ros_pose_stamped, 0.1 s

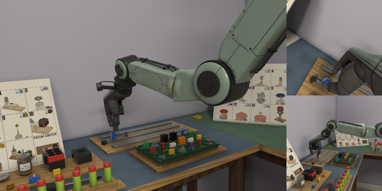R 764 -201 828, 5 -3 -100, 86 -51 5, 14, tips 20 33 149, 20 80 151, 8 52 89, -13 49 79. Base. Camera 130 513 1104, 56 -81 -18, -83 -56 -4
pose: {position: {x: 0.7641, y: -0.2013, z: 0.8281}, orientation: {x: 0.869, y: 0.493, z: 0.013, w: 0.022}}
gripper: {position: 0.0144}
thumb: {thumb_x: 0.0196, thumb_y: 0.0325, thumb_z: 0.1488}
index: {index_x: 0.0201, index_y: 0.0798, index_z: 0.1505}
middle: {middle_x: 0.0078, middle_y: 0.0522, middle_z: 0.0894}
ring: {ring_x: -0.0134, ring_y: 0.0486, ring_z: 0.0794}
base: {forward: 0.0000, left: 0.0000, turn_left: 0.000}

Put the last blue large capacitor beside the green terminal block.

pose: {position: {x: 0.7679, y: -0.2012, z: 0.8216}, orientation: {x: 0.868, y: 0.495, z: 0.017, w: 0.025}}
gripper: {position: 0.0146}
thumb: {thumb_x: 0.0198, thumb_y: 0.0327, thumb_z: 0.1488}
index: {index_x: 0.0198, index_y: 0.0801, index_z: 0.1505}
middle: {middle_x: 0.0075, middle_y: 0.0522, middle_z: 0.0890}
ring: {ring_x: -0.0133, ring_y: 0.0487, ring_z: 0.0791}
